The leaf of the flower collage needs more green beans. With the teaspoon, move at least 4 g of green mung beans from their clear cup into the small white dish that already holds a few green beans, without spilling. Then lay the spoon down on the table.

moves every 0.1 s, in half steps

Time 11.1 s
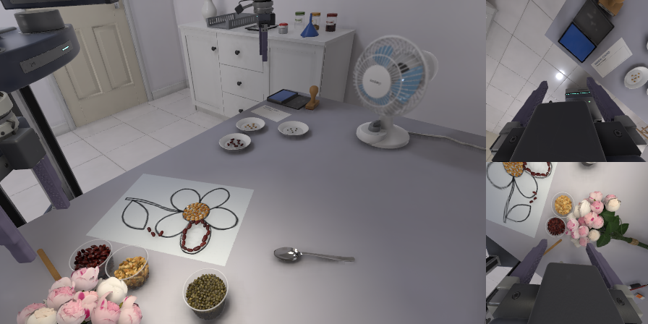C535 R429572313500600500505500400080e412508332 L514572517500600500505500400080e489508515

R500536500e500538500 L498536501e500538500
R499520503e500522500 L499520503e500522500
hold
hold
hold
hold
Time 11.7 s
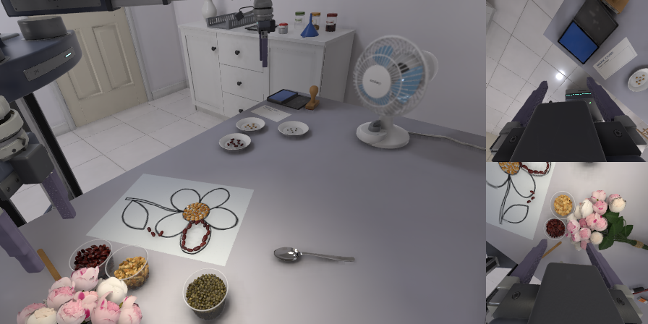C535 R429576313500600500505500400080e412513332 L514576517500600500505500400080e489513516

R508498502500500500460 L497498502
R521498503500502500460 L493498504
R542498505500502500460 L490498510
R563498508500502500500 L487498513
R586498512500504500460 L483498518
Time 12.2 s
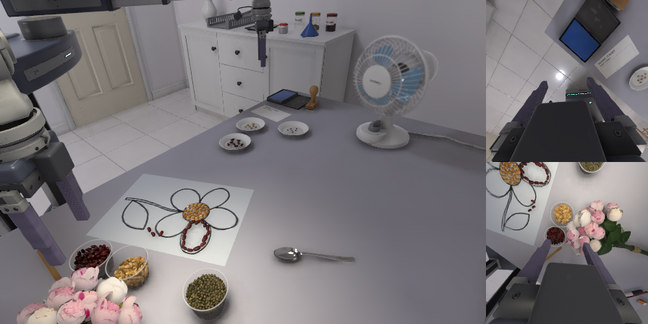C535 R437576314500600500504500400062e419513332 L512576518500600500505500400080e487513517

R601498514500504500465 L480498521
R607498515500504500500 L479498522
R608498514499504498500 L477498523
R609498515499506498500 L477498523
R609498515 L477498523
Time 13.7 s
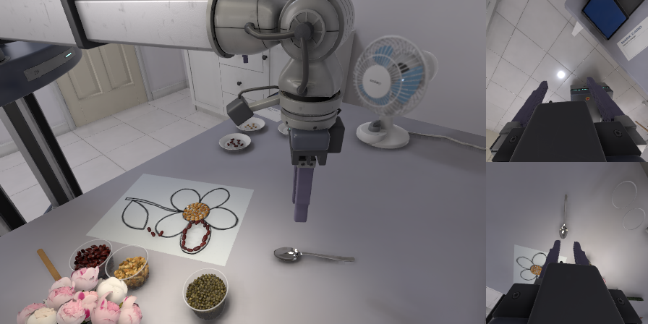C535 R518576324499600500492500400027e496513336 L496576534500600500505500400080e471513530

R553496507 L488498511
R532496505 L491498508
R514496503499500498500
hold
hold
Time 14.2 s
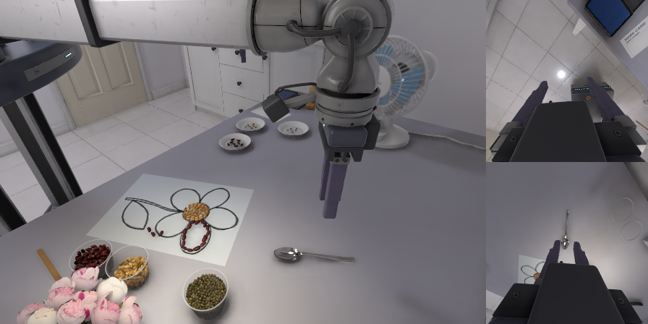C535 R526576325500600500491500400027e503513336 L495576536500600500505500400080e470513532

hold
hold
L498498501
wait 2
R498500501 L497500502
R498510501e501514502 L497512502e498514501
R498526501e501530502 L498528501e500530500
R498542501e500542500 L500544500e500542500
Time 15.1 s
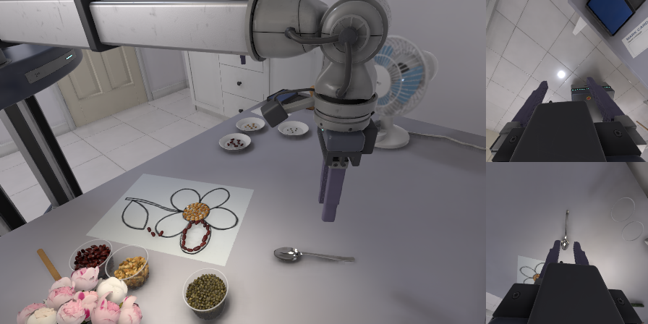C535 R526579325500600500491500400027e503516336 L494578536500600500505500400080e470516532

R498556501e500548500 L500556500e500548500
R498558501e500548500 L497558499e500548500
R498558501e500548500 L497560499e500548500
R498556501e502548499 L498558501e500548500
R500558500e502548499 L498560501e500548500
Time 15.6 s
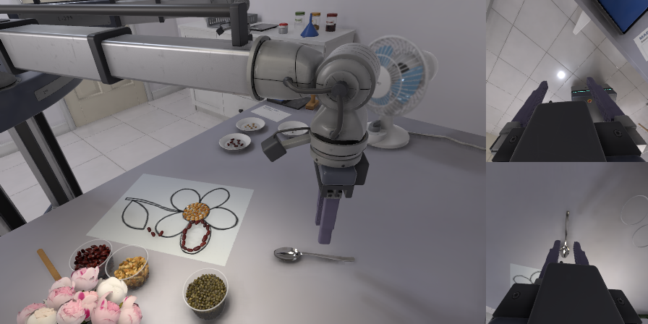C535 R526591325500600500491500400027e503528336 L494591536500600500505500400080e470528532

R500556500e502548499 L498558501e500548500
R498550501e500548500 L498550501e500548500
R498536501e500538500 L500536500e500538500
hold
hold
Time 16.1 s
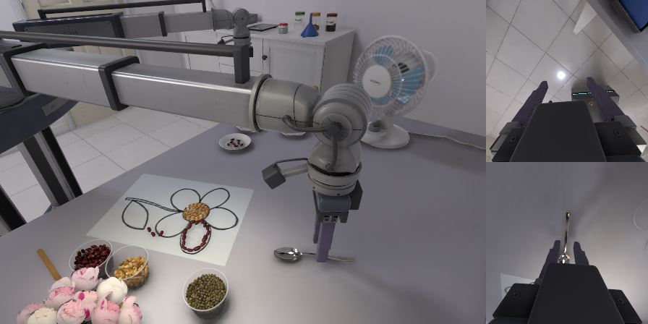C535 R526601325500600500491500400027e503538336 L495601536500600500505500400080e470538532

hold
hold
L498498501
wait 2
R498498501 L498500501
R498500501 L498502501
R498502501 L498504501
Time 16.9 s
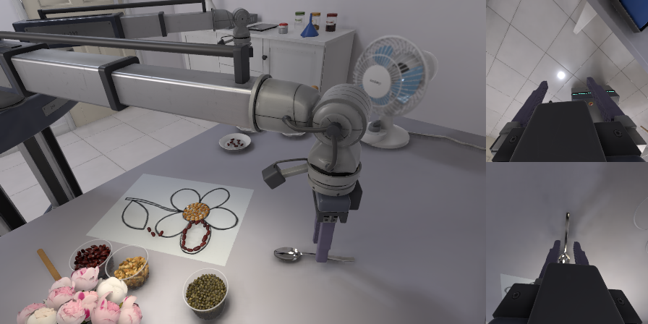C535 R526601325500600500491500400027e503538336 L494601536500600500505500400080e470538532

R498504501 L498504501
R498506501 L498506501
R498506501 L498508501
R500506500 L500508500
R500506500 L500508500
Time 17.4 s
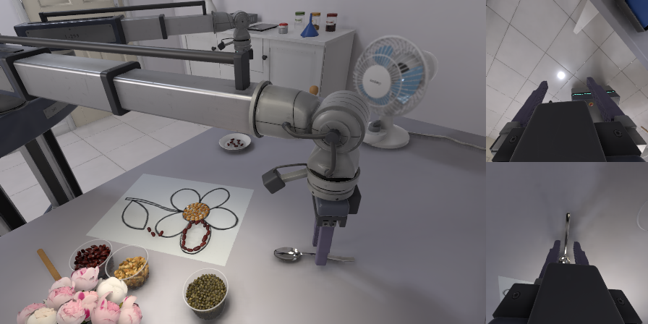C535 R526604325500600500491500400027e503540336 L494603536500600500505500400080e470540532

R497506499 L500508500
R497506499 L498508501
R498506501 L498506501
R500504500 L498506501
R498504501 L498504501
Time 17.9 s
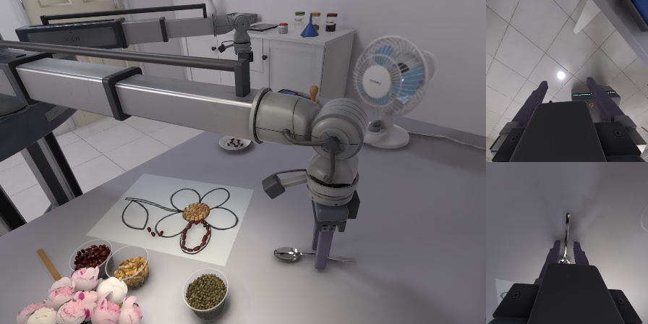C535 R526606325500600500491500400027e503543336 L494606536500600500505500400080e470543532

L498502501
R498500501 L498500501
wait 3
R498496504
R497496507500498500474
hold
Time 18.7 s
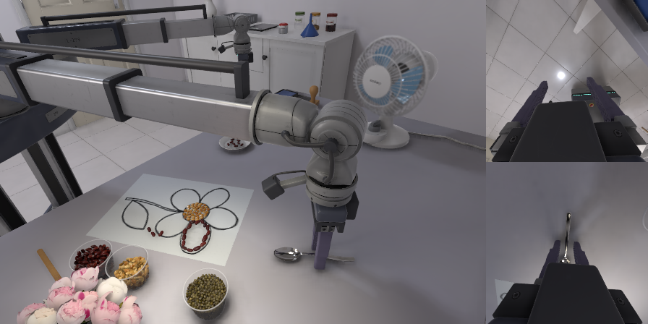C535 R526606325500600500491500400027e503543337 L494606536500600500505500400080e470543532

hold
hold
hold
hold
hold
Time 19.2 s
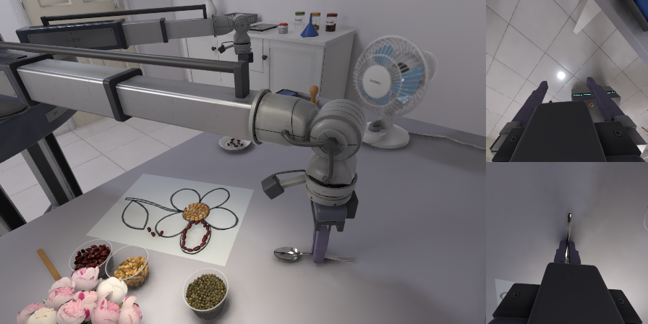C535 R526606326500600500492500400006e503543337 L494606536500600500505500400080e470543532

hold
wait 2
R497496502500496500500
R496496505500490500500
R494496509500478500500
R492496510500468500500
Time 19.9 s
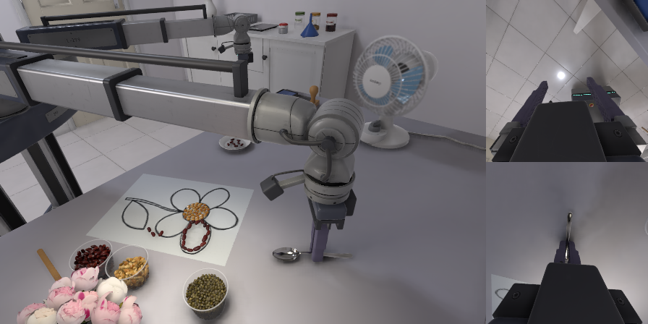C535 R525606327500600500502500400006e503543338 L494606536500600500505500400080e470543532

R490496514500458500500
R487496516500450500500
R486496519500446500500
R486496519500446500500
R486496519500446500500
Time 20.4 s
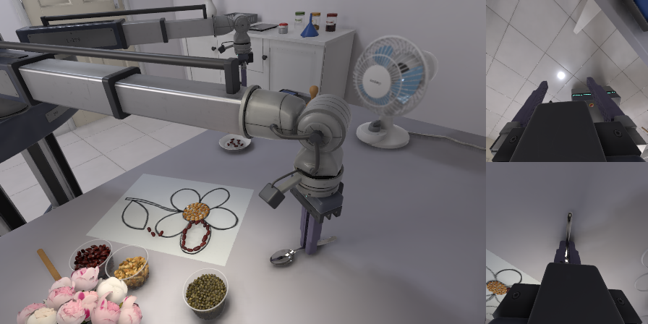C535 R522606331500600500544500410006e500543341 L494606536500600500505500400080e470543532

R485496517500446500500
R485496517500446500500
R487496516500448500500
R487496513500454500500
R489496512500462500500
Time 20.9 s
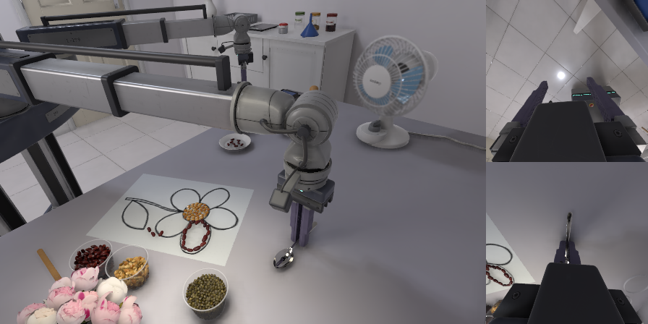C535 R519606334500600500578500438006e497543345 L494606536500600500505500400080e470543532

R491496508500472500500
R494496506499482498500
hold
R498496501500498500500
hold
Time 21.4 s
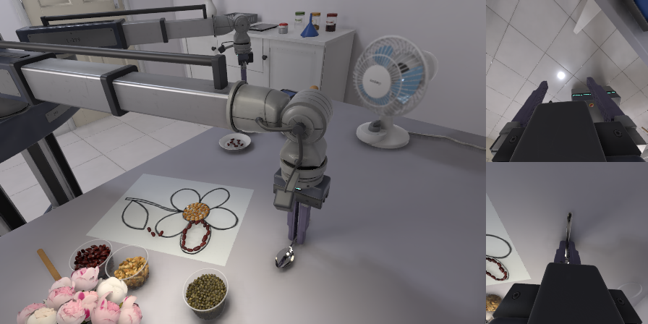C535 R518606336500600500585500447006e495543346 L494606536500600500505500400080e470543532

hold
hold
R498496501500500500520
hold
hold
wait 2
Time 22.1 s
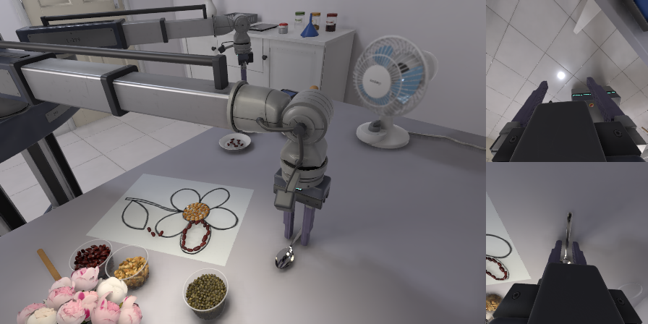C535 R518606336500600500585500447025e495543346 L494606536500600500505500400080e470543532

hold
R498496501498500501500
R498496501494500502500
R501496502489500505500
R502494503482500510500
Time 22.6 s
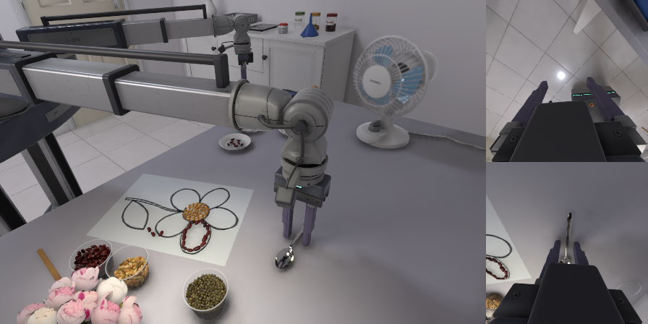C535 R518606336498600496585500447026e496543348 L494606536500600500505500400080e470543532

R502492506478500515500
R502488506475500517500
R502484506475500517500
R502482506474500515500
R501482504479500512500
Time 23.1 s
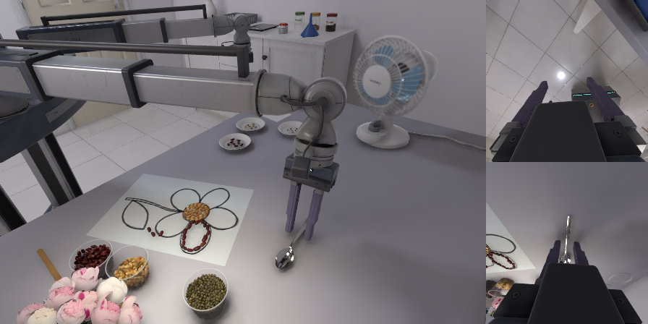C535 R519604337485596477585500447026e504543360 L494606536500600500505500400080e470543532

R501484504484500508500
R499490503492500506500
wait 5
R497496499
hold
hold
hold
R498498501
L500500500
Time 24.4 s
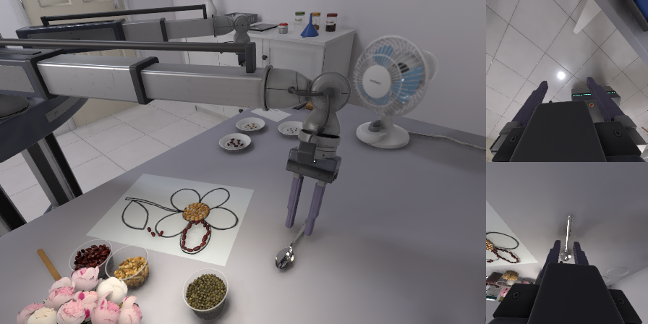C535 R519602337481593470585500447026e507543364 L494606536500600500505500400080e470543532

R498500501 L498502501
R500504500 L497504499
R500506500 L497506499
R498506501 L500506500
R497506499 L500506500
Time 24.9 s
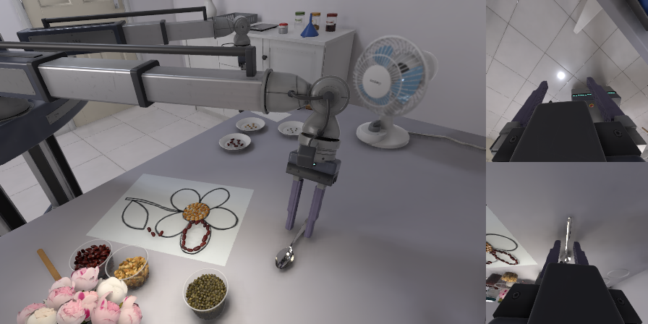C535 R519604337481593470585500447026e507545364 L494608536500600500505500400080e470545532

R498506501 L498508501
R500506500 L498508501
R498506501 L498506501
R497504499 L498506501
R497502499
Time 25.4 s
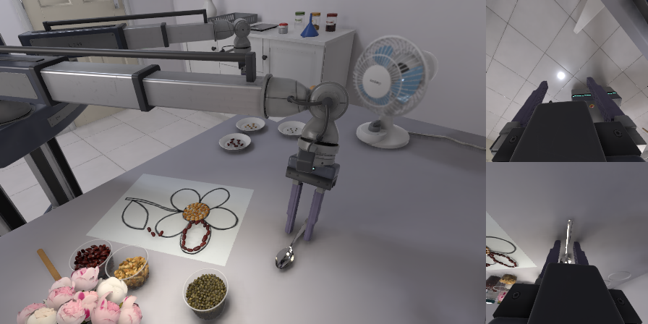C535 R519606337481593470585500447026e507547364 L494610536500600500505500400080e470547532

R500502500 L500502500
L500500500
hold
hold
R498496501500500500474
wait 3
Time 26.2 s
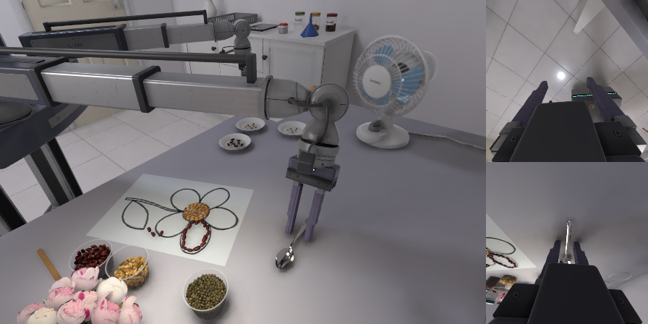C535 R519606337481593470585500447024e507548364 L494611536500600500505500400080e470548532

hold
hold
hold
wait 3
L498496501
R498486501e498490501 L498486501e500490500
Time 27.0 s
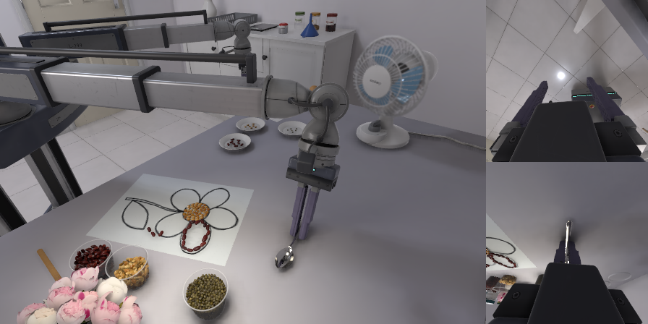C535 R519606337481593470585500447006e507548364 L494610536500600500505500400080e470548532

R498470501e498472501 L498470501e500472500
R497450499e499458503 L497452499e500458500
R497440499e502452503 L497442499e500452500
R498438501e503452505 L500438500e500452500
R500442500e502452503 L500442500e500452500
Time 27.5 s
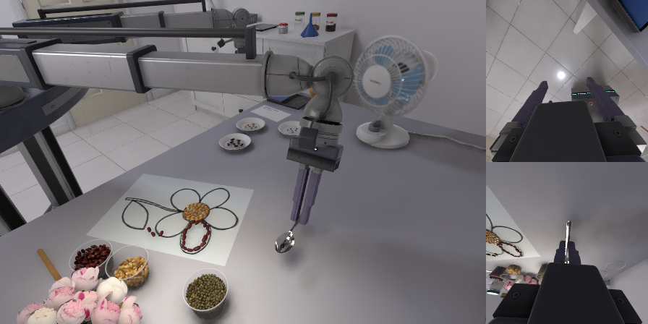C535 R519595338480593469585500447006e507538365 L495600536500600500505500400080e470538532

R500452500e498452497 L498450501e500452500
R497468499e497470495 L497466499e500470500
L498486501
hold
hold
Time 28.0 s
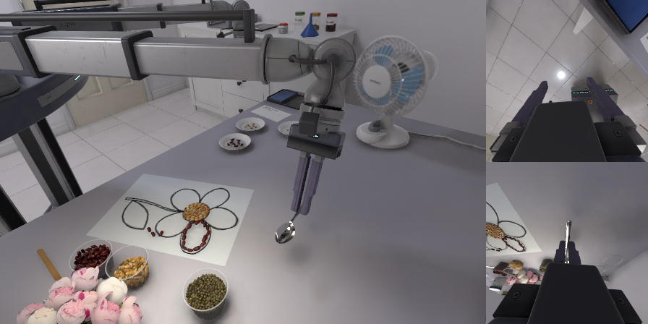C535 R519590337481593470585500447006e507532364 L494594536500600500505500400080e470532532

hold
hold
hold
hold
hold
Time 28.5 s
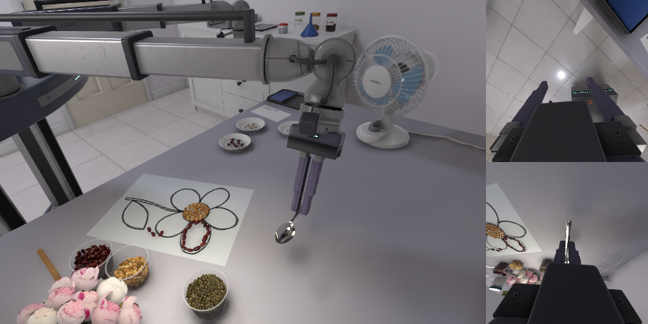C535 R519590337481593470585500447006e507532364 L494594536500600500505500400080e470532532

hold
hold
hold
hold
hold
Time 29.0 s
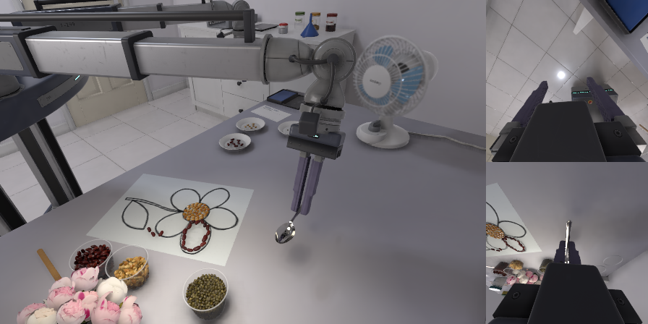C535 R519590337481593470585500447006e507532364 L494594536500600500505500400080e470532532

hold
hold
hold
hold
hold
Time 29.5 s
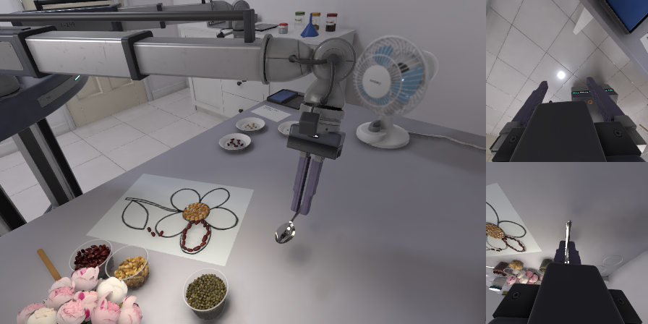C535 R519590337481593470585500447006e507532364 L494594536500600500505500400080e470532532

hold
hold
hold
hold
hold
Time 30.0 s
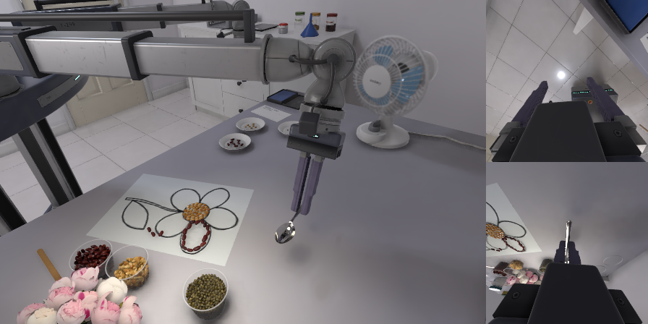C535 R519590337481593470585500447006e507532364 L494594536500600500505500400080e470532532

hold
hold
hold
hold
hold
hold
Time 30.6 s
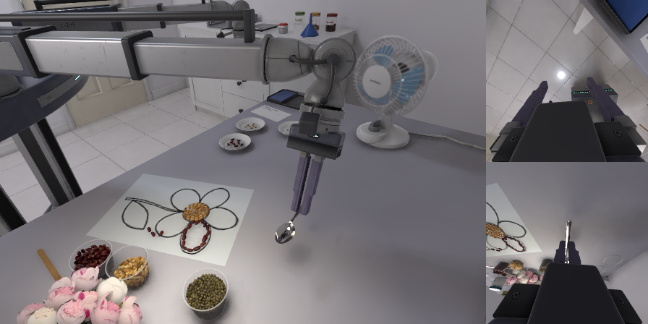C535 R519590337481593470585500447006e507532364 L494594536500600500505500400080e470532532

hold
hold
hold
hold
hold
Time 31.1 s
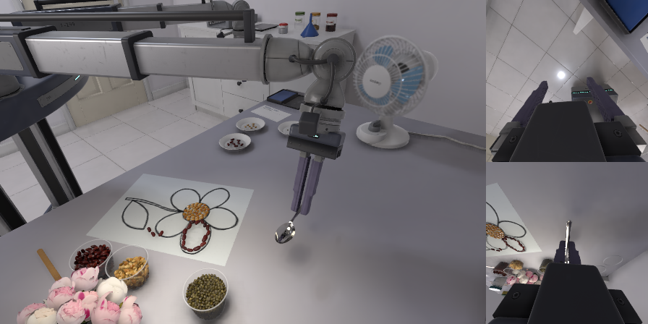C535 R519590337481593470585500447006e507532364 L494594536500600500505500400080e470532532

hold
hold
hold
hold
hold
